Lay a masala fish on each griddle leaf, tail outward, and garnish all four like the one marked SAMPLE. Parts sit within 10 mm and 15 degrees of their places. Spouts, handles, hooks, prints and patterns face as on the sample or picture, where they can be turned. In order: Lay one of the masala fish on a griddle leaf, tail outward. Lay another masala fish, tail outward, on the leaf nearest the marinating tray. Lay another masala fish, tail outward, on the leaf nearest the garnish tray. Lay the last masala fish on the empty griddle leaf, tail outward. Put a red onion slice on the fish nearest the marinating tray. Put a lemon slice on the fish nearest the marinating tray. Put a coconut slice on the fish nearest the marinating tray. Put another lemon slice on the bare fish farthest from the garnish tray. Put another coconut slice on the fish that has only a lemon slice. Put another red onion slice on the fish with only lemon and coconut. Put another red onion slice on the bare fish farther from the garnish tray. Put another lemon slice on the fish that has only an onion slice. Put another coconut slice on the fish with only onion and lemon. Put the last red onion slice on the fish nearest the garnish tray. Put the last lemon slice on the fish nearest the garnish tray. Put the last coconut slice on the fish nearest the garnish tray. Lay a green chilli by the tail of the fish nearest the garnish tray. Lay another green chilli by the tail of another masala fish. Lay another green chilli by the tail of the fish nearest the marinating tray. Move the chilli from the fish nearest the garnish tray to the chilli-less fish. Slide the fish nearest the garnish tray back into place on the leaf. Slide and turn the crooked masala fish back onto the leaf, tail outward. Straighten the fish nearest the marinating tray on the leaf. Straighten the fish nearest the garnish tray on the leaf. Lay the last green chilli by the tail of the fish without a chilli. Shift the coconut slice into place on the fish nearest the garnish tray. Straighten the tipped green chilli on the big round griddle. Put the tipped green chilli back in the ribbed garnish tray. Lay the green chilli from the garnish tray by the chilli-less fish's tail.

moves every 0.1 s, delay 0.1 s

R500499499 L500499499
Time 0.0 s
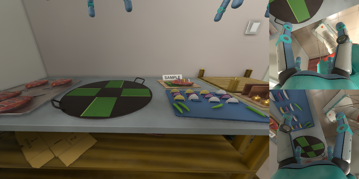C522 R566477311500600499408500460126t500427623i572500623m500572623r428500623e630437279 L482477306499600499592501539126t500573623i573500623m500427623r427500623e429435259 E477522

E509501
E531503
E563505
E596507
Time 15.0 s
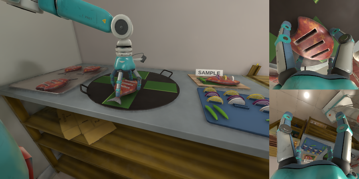C527 R609475205500600499423500564126t500427623i572500623m500572623r428500623e609435134 L492544343500600500595500470097t500556623i575500622m500446623r421500621e423467338 E540527

hold
L499498499
hold
L500500498
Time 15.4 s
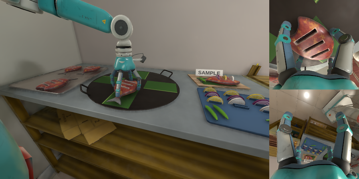C527 R609475205500600499423500564126t500427623i572500623m500572623r428500623e609435134 L492544343500600500595500470097t500556623i575500622m500446623r421500621e423467338 E540527

L501502496
L501503497500501500500
L500503499
L499504499
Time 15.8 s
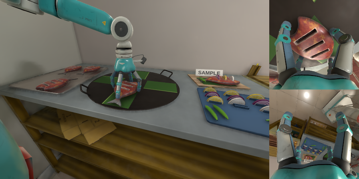C527 R609475205500600499423500564126t500427623i572500623m500572623r428500623e609435134 L492546342500600500595500469097t500556623i575500622m500446623r421500621e424468338 E540527

L499504499
L500503500
L500502500
L500498499
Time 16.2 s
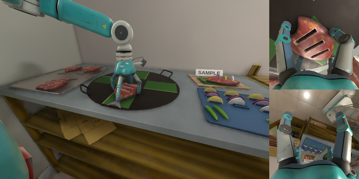C527 R609475205500600499423500564126t500427623i572500623m500572623r428500623e609435134 L492548342500600500595500469097t500556623i575500622m500446623r421500621e424469339 E540527

hold
L499498500
hold
hold
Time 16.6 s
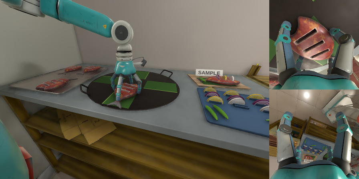C527 R609475205500600499423500564126t500427623i572500623m500572623r428500623e609435134 L492548342500600500595500469097t500556623i575500622m500446623r421500621e424469338 E540527

hold
Lt500491500m500513500
Lt500496500m500506500r501500500
Lt500501500m500499500r500500501
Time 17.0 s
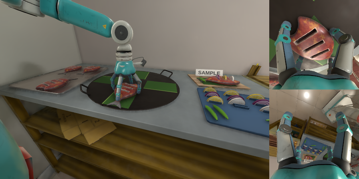C527 R609475205500600499423500564126t500427623i572500623m500572623r428500623e609435134 L492548342500600500595500469097t500556623i575500622m500446623r421500621e424469338 E540527

Lt500502500m500498500
Lt500503500m500497500
L500496500t500503501m500497500r501500500
L500487500t500510501i508500496m500487500r497500498
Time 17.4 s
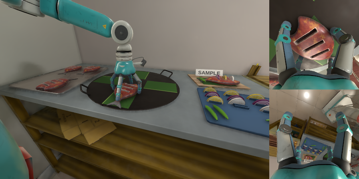C527 R609475205500600499423500564126t500427623i572500623m500572623r428500623e609435134 L492548342500600500595500469103t500560623i575500622m500443623r420500621e424468338 E540527

L497479500i513500493m500489500r492500494
L484477502t500506500i516500490r486500490
L468479505t500501499i513500491r488500491
L451487509r490500493
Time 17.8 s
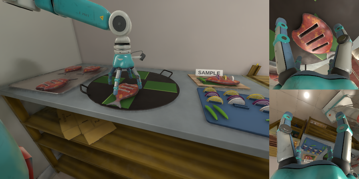C527 R609475205500600499423500564126t500427623i572500623m500572623r428500623e609435134 L489541343500600500595500469123t500569624i586500616m500432623r415500617e420465337 E540527

L439495511500501500500i506500495
L435498512r496500497
L435499512500501501500
L435499512
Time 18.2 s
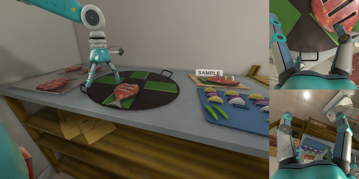C527 R609475205500600499423500564126t500427623i572500623m500572623r428500623e609435134 L461537349500600500595500469123t500568623i595500609m500432623r404500609e396455323 E540527

L434499513500501500500
L434498513
L435498512500501501500
L435499512
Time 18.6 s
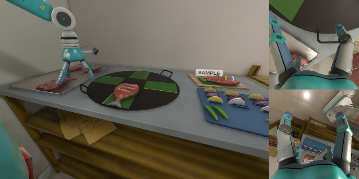C527 R609475205500600499423500564126t500427623i572500623m500572623r428500623e609435134 L432537354500600500595500468123t500568623i596500609m500432623r404500609e386446310 E540527

L437500512500501500500
L446501511
L457504508501501500500e495500493
L473507505
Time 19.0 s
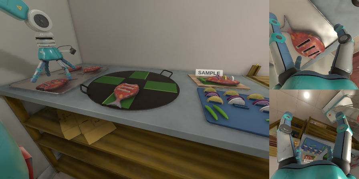C527 R609475205500600499423500564126t500427623i572500623m500572623r428500623e609435134 L409538359500600500594500467123t500568623i596500609m500432623r404500609e383443305 E540527

L487508503
L495505501
L499501500
hold
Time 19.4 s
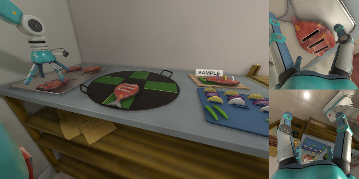C527 R609475205500600499423500564126t500427623i572500623m500572623r428500623e609435134 L401541361500600501594500466123t500568623i596500609m500432623r404500609e383444305 E540527

hold
hold
hold
L502506500
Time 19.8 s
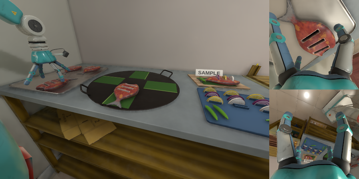C527 R609475205500600499423500564126t500427623i572500623m500572623r428500623e609435134 L401541361500600501594500466123t500568623i596500609m500432623r404500609e383444305 E540527

L504513500499498500500
L502515500
L500513500
L500507500
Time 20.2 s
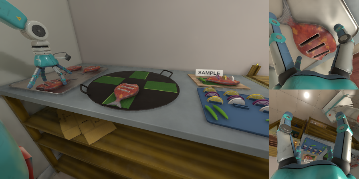C527 R609475205500600499423500564126t500427623i572500623m500572623r428500623e609435134 L402547361500600499595500468123t500568623i596500609m500432623r404500609e384447308 E540527

hold
hold
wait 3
L499499499
hold
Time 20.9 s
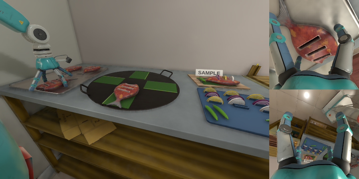C527 R609475205500600499423500564126t500427623i572500623m500572623r428500623e609435134 L402548361500600500595500468123t500568623i596500609m500432623r404500609e384447308 E540527

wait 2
Lt500492500m500508500
L499500500t500488500m500512500
Lt500489500m500511500
Lt500493500m500510500
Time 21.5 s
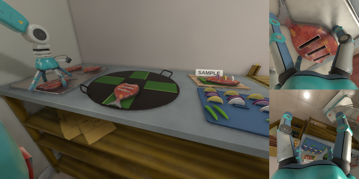C527 R609475205500600499423500564126t500427623i572500623m500572623r428500623e609435134 L402548361500600500595500468106t500559623i596500609m500440623r404500609e384447308 E540527

Lt500502500m500502500
Lt500501501i498500501m500507501r501500501
Lt500496501i495500504m500513501r503500503
L500498500t500493501i495500504m500514501r506500505
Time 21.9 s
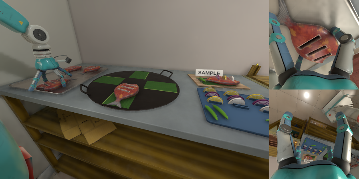C527 R609475205500600499423500564126t500427623i572500623m500572623r428500623e609435134 L402548361500600500595500468104t500560624i595500610m500443623r404500609e384447308 E540527

L500497500t500490501i495500504m500515500r507500505
L500495500t500487500i495500504r506500504
L500489499i495500504r505500504
L501483500i494500504m500514499r506500504
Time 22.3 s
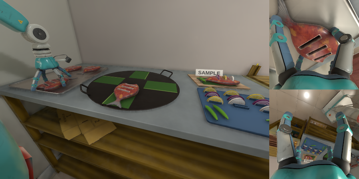C527 R609475205500600499423500564126t500427623i572500623m500572623r428500623e609435134 L402547361500600500595500468099t500558624i589500614m500446624r412500615e384447308 E540527

L508477501501496500500i494500504
L516475503501491500500i494500504m500515500
L529481507500483500500i494500503r504500502
L540490511499476500500i495500503r504500502
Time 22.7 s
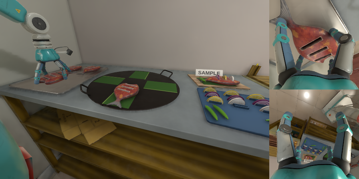C527 R609475205500600499423500564126t500427623i572500623m500572623r428500623e609435134 L407538362500600501597500478096t500556623i583500618m500447623r417500618e383444305 E540527

L546496512500473500500r505500502
L546498512500471499500i496500502r504500502
L546498511500471499500i498500501r504500502
L545498511500471500500
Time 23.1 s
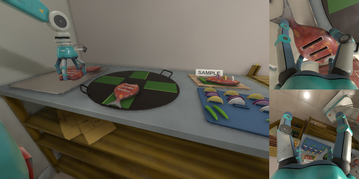C527 R609475205500600499423500564126t500427623i572500623m500572623r428500623e609435134 L427537367500600500598500519095t500556623i579500621m500448624r422500621e388449314 E540527

L546499512500471500500
L546499512501471499500
L546498511501471499500e527512523
L545498511500471499500e531511523
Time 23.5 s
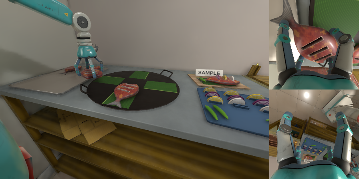C527 R609475205500600499423500564126t500427623i572500623m500572623r428500623e609435134 L448537372500600500581500559096t500556623i579500620m500448624r422500621e397456324 E540527

L545499511500472500500e532512521
L544501510500472500500e535511520
L535507508500475499500
L524513506501480499500
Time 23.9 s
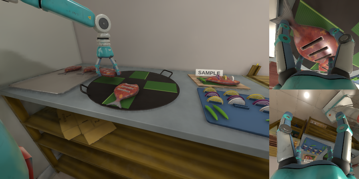C527 R609475205500600499423500564126t500427623i572500623m500572623r428500623e609435134 L469539377500600500545500589096t500556623i579500620m500447624r422500621e414462335 E540527

L512514503501486500500
L503511501500491500500
L499506499
L499500499500499499500
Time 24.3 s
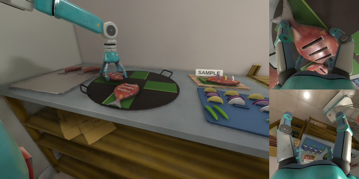C527 R609475205500600499423500564126t500427623i572500623m500572623r428500623e609435134 L472545378499600500531500595096t500556623i579500620m500447624r422500621e418465337 E540527

hold
L499498499500500500500
hold
L498500500500498500500
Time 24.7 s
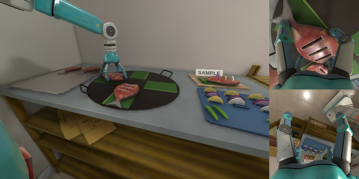C527 R609475205500600499423500564126t500427623i572500623m500572623r428500623e609435134 L472545378500600500531500595096t500556623i579500620m500447624r422500621e418465336 E540527

L496501500500497500500
L496502500500498500500
L498502500
L499503499
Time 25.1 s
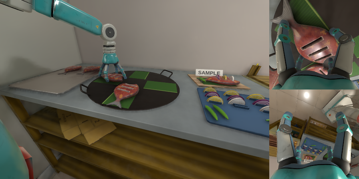C527 R609475205500600499423500564126t500427623i572500623m500572623r428500623e609435134 L471546379500600500528500596096t500556623i579500620m500447624r422500621e418466336 E540527

L499504499
L500504499
L500502500
L499498499
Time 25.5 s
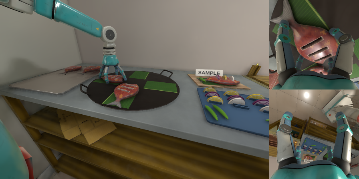C527 R609475205500600499423500564126t500427623i572500623m500572623r428500623e609435134 L471548379500600500528500596096t500556623i579500621m500447624r422500621e418467337 E540527

L500497499
hold
L500498500
hold
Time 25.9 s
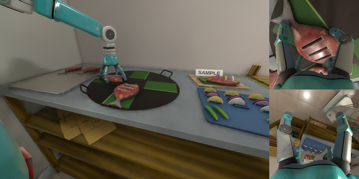C527 R609475205500600499423500564126t500427623i572500623m500572623r428500623e609435134 L471548378500600500528500596096t500556623i579500621m500447624r422500621e418467337 E540527

hold
Lt500493501i499500501m500510500
Lt500498500i499500500m500503500r501500500
L500497499t500501500i500500499m500499500r500500501
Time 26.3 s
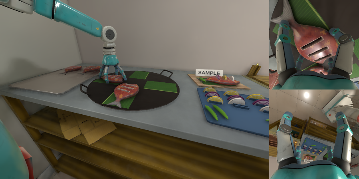C527 R609475205500600499423500564126t500427623i572500623m500572623r428500623e609435134 L471548378500600500528500596096t500557624i579500621m500447624r422500621e418467337 E540527

Lt500502500i500500499m500498500r500500501
Lt500503500i501500500m500497500r501500500
L499497500t500504501m500496500r500500499
L499490500t500510501i508500495m500486500r495500497
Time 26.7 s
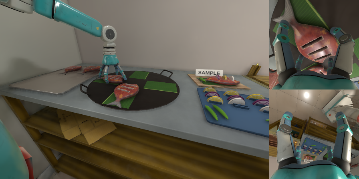C527 R609475205500600499423500564126t500427623i572500623m500572623r428500623e609435134 L471547378500600500528500596102t500560623i579500620m500444624r422500621e418467337 E540527

L499481499t500509500i511500493m500488500r488500493
L500473499t500505499r487500492
L500468499t500500499i510500493r488500491
L500466499i507500494r493500495
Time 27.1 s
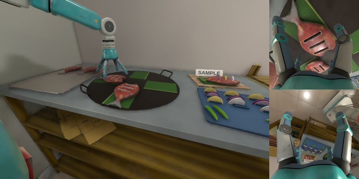C527 R609475205500600499423500564126t500427623i572500623m500572623r428500623e609435134 L471537378500600500528500596123t500568623i590500613m500432624r410500614e416462335 E540527

L500466500r494500495
L500473499t500501500i503500497
L499482499t500501500i502500498
L499491500
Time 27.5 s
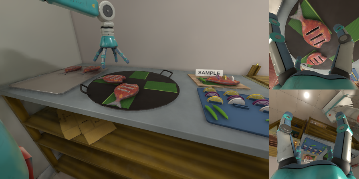C527 R609475205500600499423500564126t500427623i572500623m500572623r428500623e609435134 L471526378500600500528500596123t500568623i595500609m500432624r404500609e415459335 E540527

L500496500
hold
L500499499
hold
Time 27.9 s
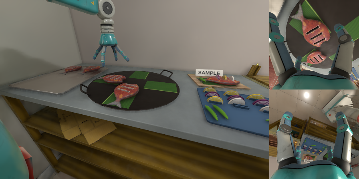C527 R609475205500600499423500564126t500427623i572500623m500572623r428500623e609435134 L471525378500600500528500596123t500568623i596500609m500432624r404500609e414458334 E540527

hold
B500500498
B500500492
B499500483
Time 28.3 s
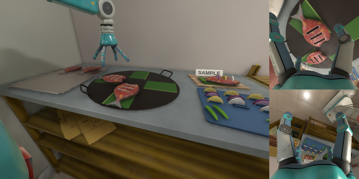C527 R609475205500600499423500564126t500427623i572500623m500572623r428500623e609435134 L471525378500600500528500596123t500568623i596500609m500432624r404500609e414458334 E540527

B499500473
L500498499 B499499464
R500499499 B498498457
B498497450
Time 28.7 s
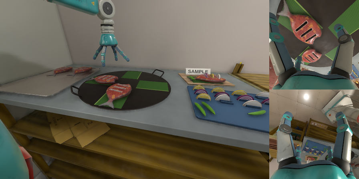C527 R609475205500600499423500564126t500427623i572500623m500572623r428500623e611435136 L471525379500600500528500596123t500568623i596500609m500432624r404500609e413458333 E540527

R500499499 B498496443
L501499500 B498494437
R500499499 B498493431
B497491426
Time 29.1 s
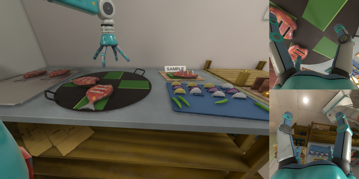C527 R610475205500600499423500564126t500427623i572500623m500572623r428500623e611436137 L471525379500600500528500596123t500568623i596500609m500432624r404500609e412458333 E540527

B497489422
L500498499 B498487417
B498485415
L501499500 B498484416
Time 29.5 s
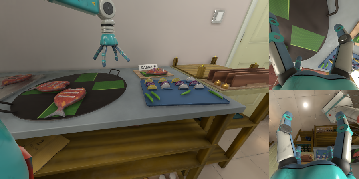C527 R609475205500600499423500564126t500427623i572500623m500572623r428500623e612436138 L472525378500600500528500596123t500568623i596500609m500432624r404500609e411458332 E540527

R499498499 B498481418
B498478423
B498476426
B497474429
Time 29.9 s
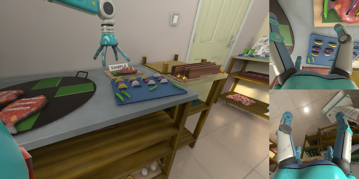C527 R610475205500600499423500564126t500427623i572500623m500572623r428500623e609436134 L471525379500600500528500596123t500568623i596500609m500432624r404500609e415458335 E540527

B497472436
B496469440
B496467444
B496466448
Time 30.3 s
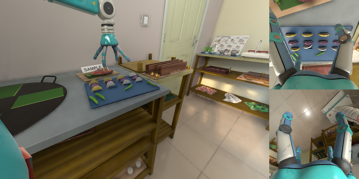C527 R610475205500600499423500564126t500427623i572500623m500572623r428500623e609436134 L471525379500600500528500596123t500568623i596500609m500432624r404500609e415458335 E540527

R500499501 L500499499 B496464456
B496462467
B496461474
L499499500 B496459480
